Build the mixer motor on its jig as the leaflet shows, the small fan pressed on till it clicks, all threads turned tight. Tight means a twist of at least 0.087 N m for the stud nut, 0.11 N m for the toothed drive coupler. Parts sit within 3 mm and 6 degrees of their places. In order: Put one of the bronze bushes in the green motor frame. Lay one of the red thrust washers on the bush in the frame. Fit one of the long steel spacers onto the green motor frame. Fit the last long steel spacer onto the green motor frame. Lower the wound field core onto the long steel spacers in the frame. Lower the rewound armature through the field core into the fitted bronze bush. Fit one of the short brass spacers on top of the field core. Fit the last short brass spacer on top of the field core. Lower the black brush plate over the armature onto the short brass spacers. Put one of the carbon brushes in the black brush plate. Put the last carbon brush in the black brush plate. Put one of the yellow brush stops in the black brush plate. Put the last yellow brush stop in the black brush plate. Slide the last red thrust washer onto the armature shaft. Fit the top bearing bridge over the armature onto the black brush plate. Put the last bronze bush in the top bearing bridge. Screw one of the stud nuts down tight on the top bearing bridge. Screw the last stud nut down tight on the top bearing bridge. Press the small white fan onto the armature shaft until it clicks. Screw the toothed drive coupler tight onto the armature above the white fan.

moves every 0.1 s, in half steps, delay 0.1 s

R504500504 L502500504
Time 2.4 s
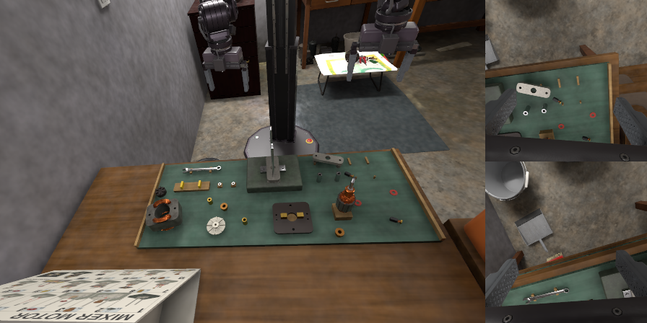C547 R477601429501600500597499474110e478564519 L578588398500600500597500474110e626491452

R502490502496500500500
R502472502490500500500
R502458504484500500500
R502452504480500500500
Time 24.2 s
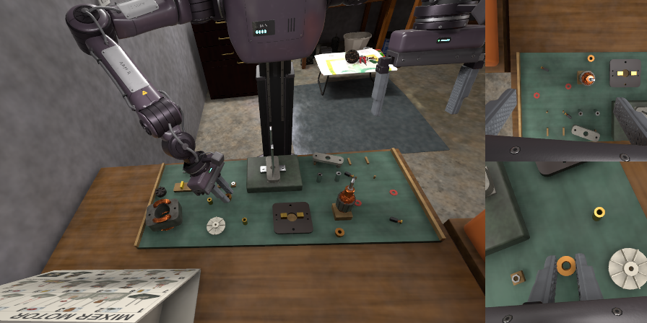C547 R475639350543589486470499405020e404538410 L568570338497596471401500513110e625503409

R563470569500476500500
R565474569502476500500e516484484
R565476569502476500500e520486480
R567480559500480500500e522488476
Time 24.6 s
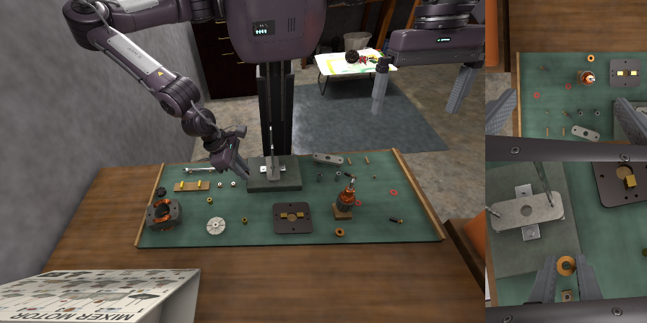C547 R491632366545589495490500401020e406534408 L568570338496596471401500513110e624503408

R567484547500486498500
R564490527500490498500
R558498511
R540510504
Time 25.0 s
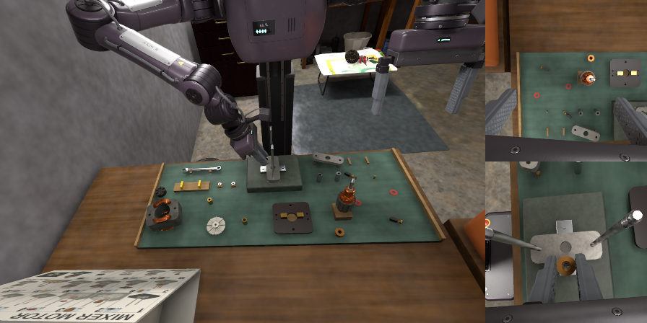C547 R504630372545589499497500400020e411533403 L568570338496596471401500513110e624503408

R520518502
R506514502
R500504502
hold
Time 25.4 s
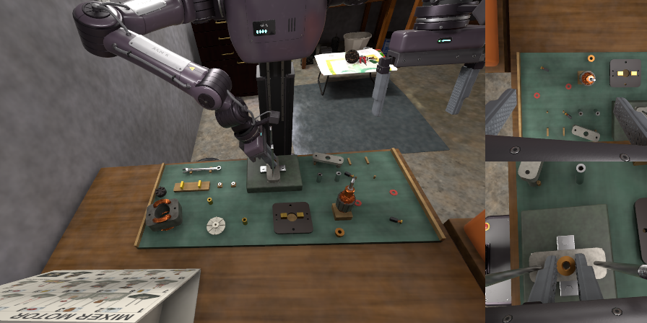C547 R508633372545589499497500400020e415535399 L568570338496596471401500513110e624503408

hold
R500504502
R498512500500502502500
R498514500
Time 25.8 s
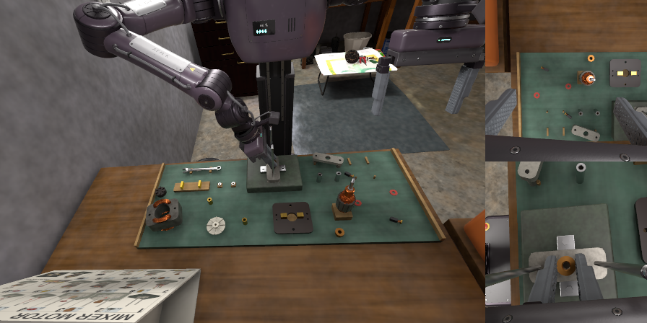C547 R508635372545589498497500400020e416536398 L568570338496596471401500513110e624503408

R500514502
R500514502
R498512502
hold
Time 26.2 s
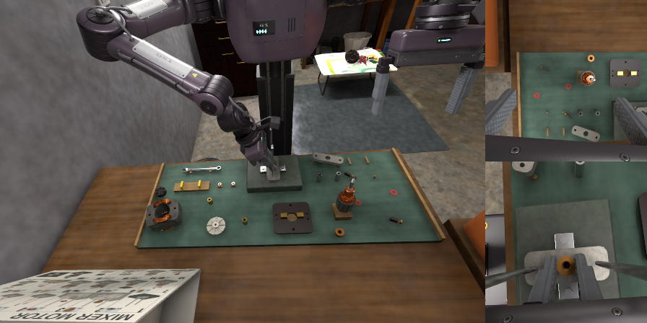C547 R508638372545589498496500400020e417538398 L568570338496596471401500513110e624503408

R500500502
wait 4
R498500502
hold
hold
R498500502500500500510
R498500502500500500509
hold
hold
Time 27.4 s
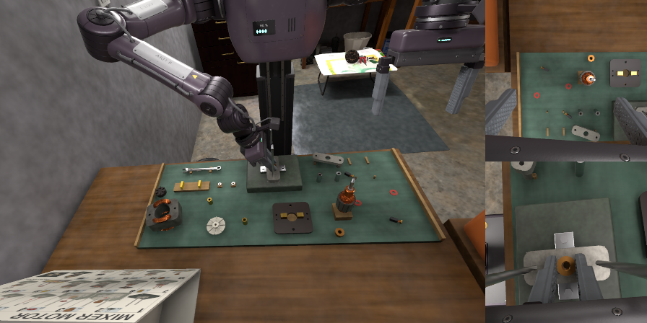C547 R508638372545589498496500400026e417538398 L568570338496596471401500513110e624503408

R500500502
hold
R494490502 L502506504498504500460
R484474504 L506520504498512500460e510506508
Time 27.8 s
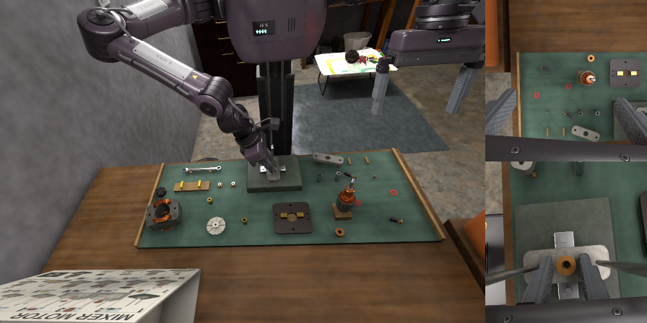C547 R508638372545589498496500400029e416538398 L568570338496596471401500514110e625504409

R464462502500502500500 L510536506498522500460e520516512
R434460497500508502500 L514548510496530502500e530530514
R422464493500516508500 L516556510496534502460
R432466489502524512500 L516558510494536502460
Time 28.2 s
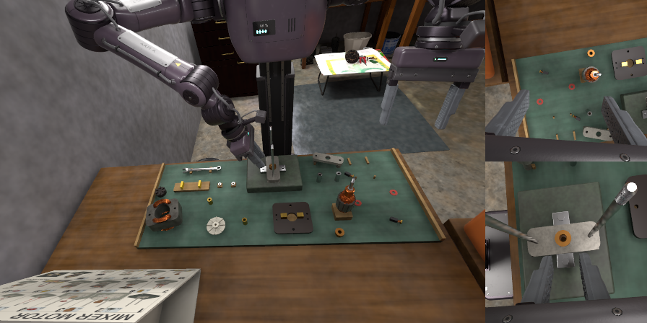C547 R497630372543590496492500400029e409534405 L571579339490595470405500531074e629507411

R442466485502530514500 L516560510496536502467
R444466483502532514500e490474520 L518560510496534502500
R444468485504530514500 L516558510496534502500e526548514
R444468485504530514500 L516556512496536502500e524554512
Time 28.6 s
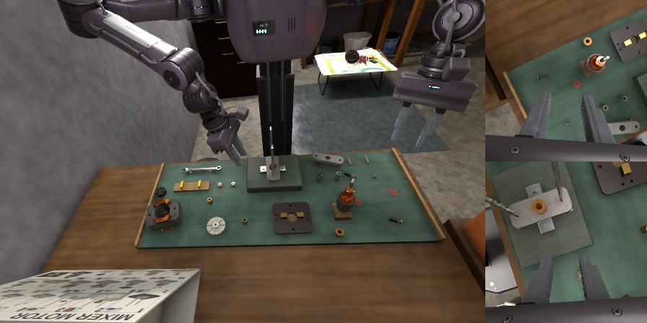C547 R484623368532594489470500405029e403529412 L575593340481594472417500556034e636516415

R444466485506532514500 L518558512496536502500
R444466487506532514500 L516558510496536504500
R442466487506532514500 L516558512496536504500e510536508
R440464485508532512500 L516556512496534502500e508534504
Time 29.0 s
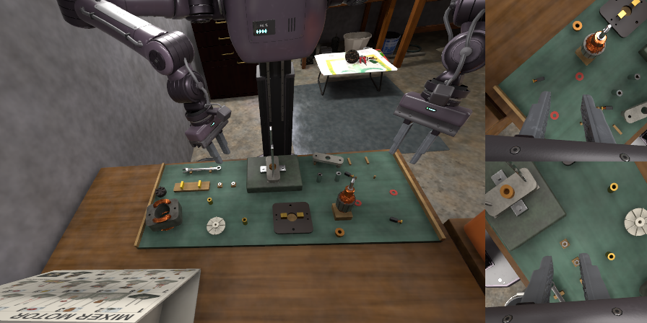C547 R469614365518598488445500417029e401524418 L579608342470592477439500579034e642529419

R438462485510534512500 L516558512498534504500e504528498
R434460485512538514500 L516558512498536504500e502522496
R432458487512538514500 L518558512496536504500
R432458487512538512500e512474496 L518556512496536504500
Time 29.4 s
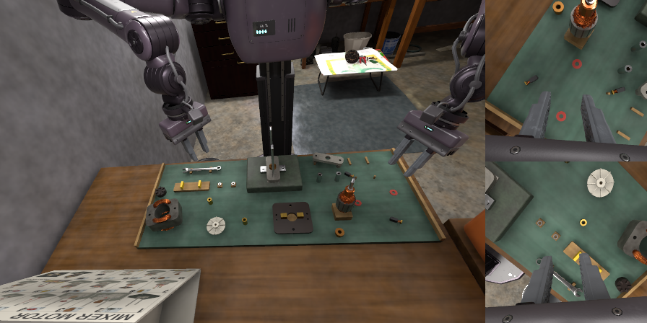C547 R455606361506600493423500436029e401520419 L583621344461591485463500593034e643534419

R442464489512534510500e518464494 L518556514498536504500e494518476
R456472493510524508500e518468492 L518558514498536504500e490522474
R472482496506514506500 L516558514500534504500e486516468
R488492500502506502500 L516552512498532502500
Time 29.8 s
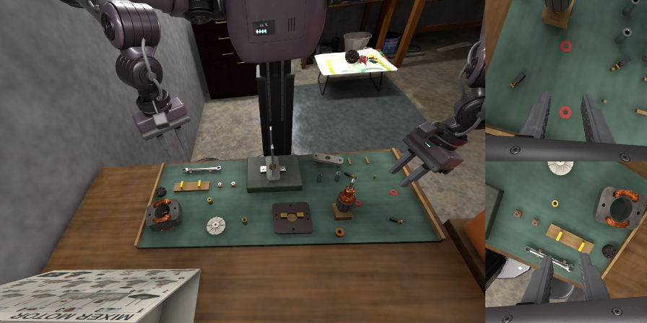C547 R445599359500600499413500451029e403515419 L587633347456590494487500599034e642537416

R496498502 L512546510498524502500
L506540506500514502500
L504528506500508500500
hold
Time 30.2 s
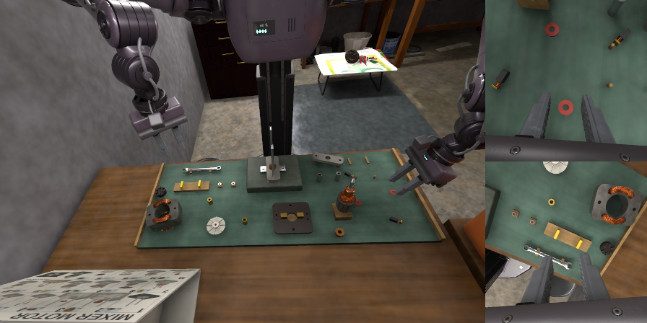C547 R444599359500600500412500453029e403514419 L589643348454589501503500600034e639540411

L500500502
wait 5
L500498502
hold
hold
L498510502
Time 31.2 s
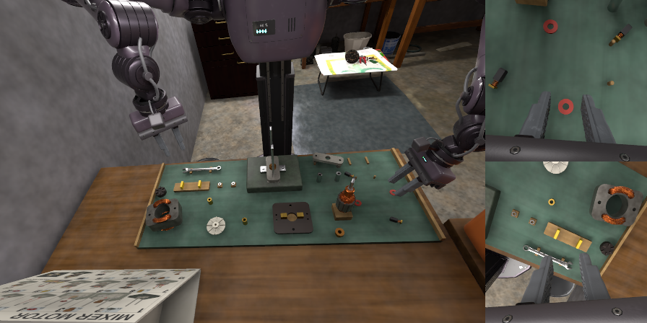C547 R444599359500600500412500452029e403514419 L589644348454589501504500600034e638540410

L498520504
L500522504502500500500
L500516502
L498510502
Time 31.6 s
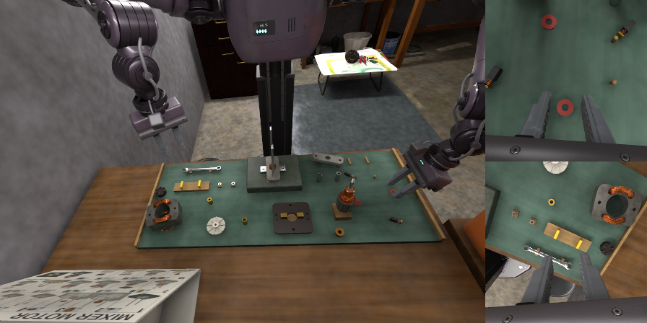C547 R444599359500600500412500452029e403514419 L589648348454589502504499600034e637542408

hold
L500500502
L500500502498500500483
hold
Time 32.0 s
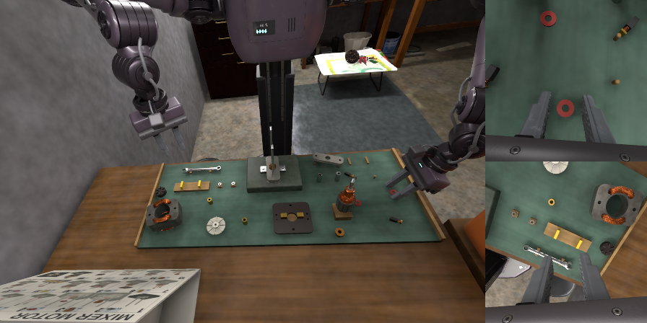C547 R444599359500600500412500452029e403514419 L589649348454589502504500600034e637542408

hold
hold
L500498500500500498497
hold
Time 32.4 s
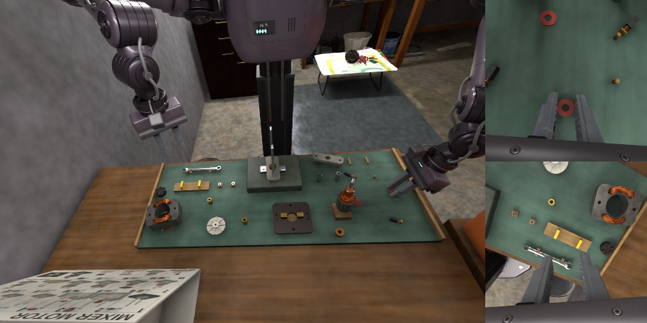C547 R444599359500600500412500452029e404514419 L589649348454589502504500600018e637542408

L498498502500500500500
L498498504500500502496
L498498502500500500508
L498496502
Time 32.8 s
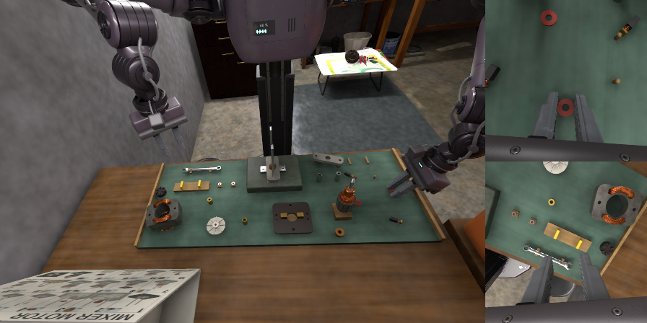C547 R444599359500600500412500452029e403514419 L589649348454589502504500600018e637542408

L486482506
L470466510
L446456519
L426452525
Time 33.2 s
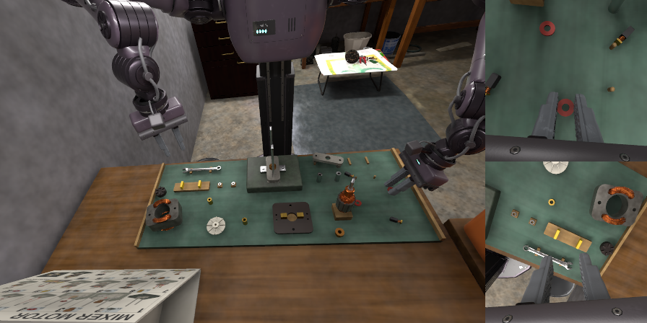C547 R444599359500600500412500452029e403514419 L585645350455589502503500600018e638540410

L414454527
L410462529
L408472529e486490476
L406478529500500502500
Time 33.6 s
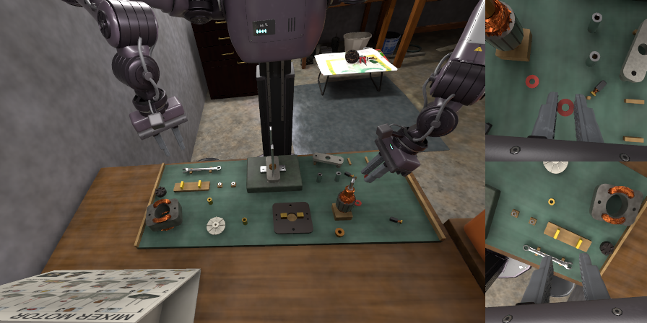C547 R444599359500600500412500452029e403514419 L568636355455589502503500600018e638539410

L404484531
L404490531
L404492531
L404490531
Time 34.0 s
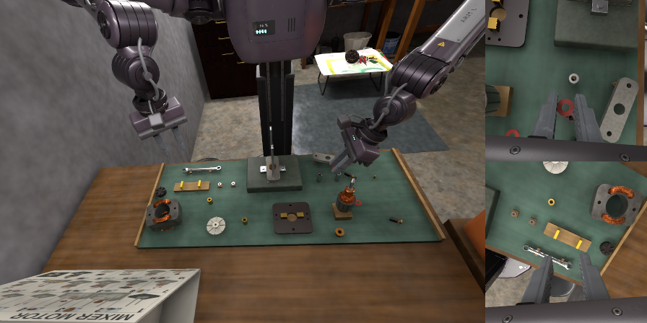C547 R444599359500600500412500452029e404514419 L547633362455589502503500600018e633538402

L404490531e449500449
L404492529e443500447
L408492525e437502449
L414494521
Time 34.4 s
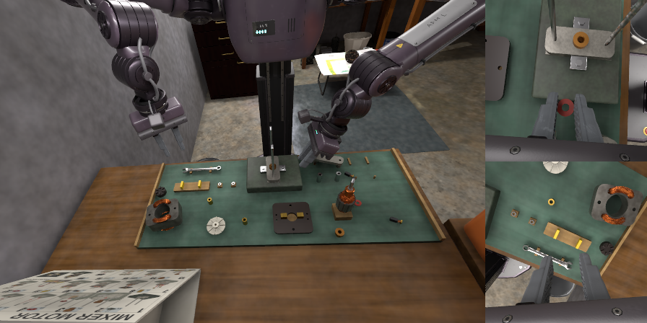C547 R444599359500600500412500452029e404514419 L523631370455589502503500600018e618539389

L424496515
L438500509
L458508503
L478518502
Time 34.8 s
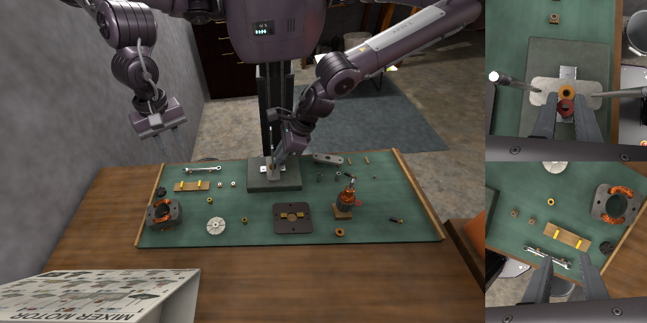C547 R444599359500600500412500452029e404514419 L508631372455589502503500600018e608540383

L494514502
hold
hold
hold
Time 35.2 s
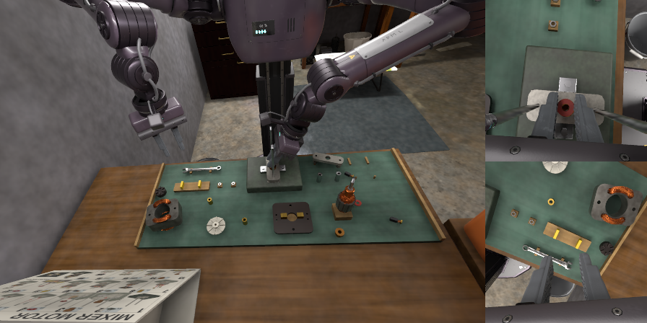C547 R444599359500600500412500452029e403514419 L505634372455589502503500600018e605542382

hold
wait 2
L504500500
hold
hold
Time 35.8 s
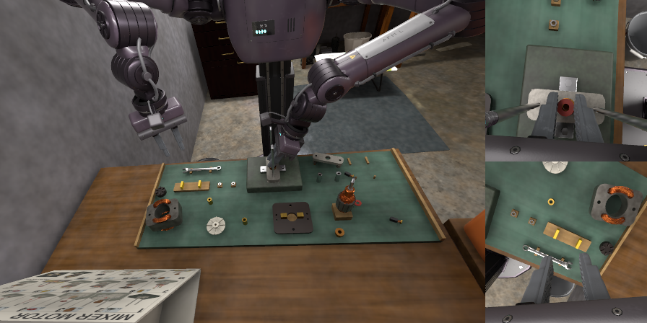C547 R444599359500600500412500452029e403514419 L505634372455589502503500600018e605542382

hold
L500504506
L500510508
L502512506
L502510502
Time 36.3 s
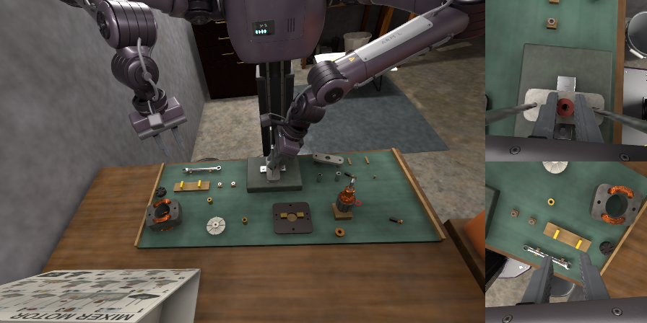C547 R444599359500600500412500452029e403514419 L505636373455589502503500600018e605544382

hold
hold
L502500502
hold
L502500502500500500510
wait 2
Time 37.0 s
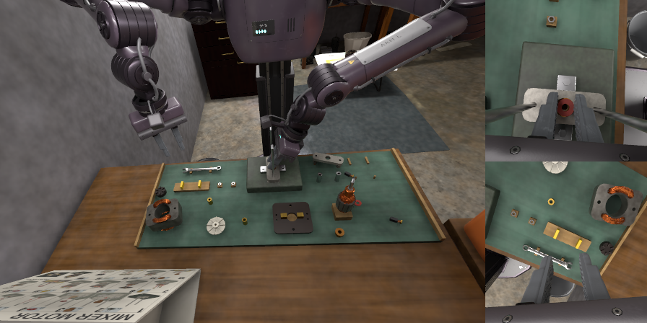C547 R444599359500600500412500452029e403514419 L505637373455589502503500600025e605544382

hold
L504496502
L518484502
L536472500
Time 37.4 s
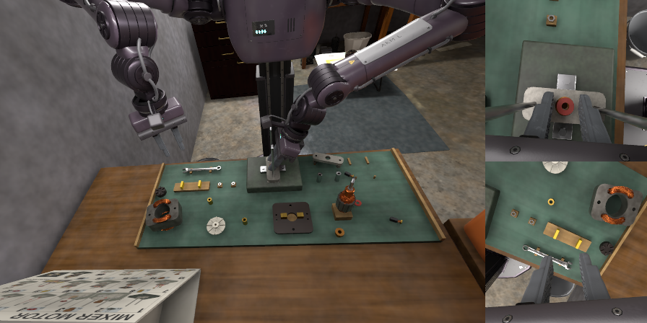C547 R444599359500600500412500452029e403514419 L506636373455589502504500600028e605544382

L564474495500496500500
L586484491500492500500
L596496483500488500500
L596510475500484500500e565496551
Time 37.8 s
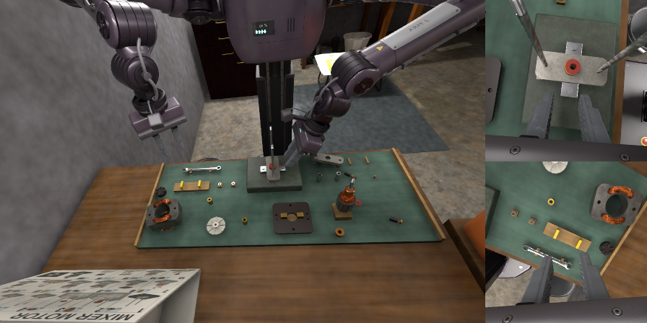C547 R444599359500600500412500452029e403514419 L524632370455589499498500600028e621540391

L590514473500484500500e553494547
L578514477500486500500
L554520485500490500500
L528524494500494500500
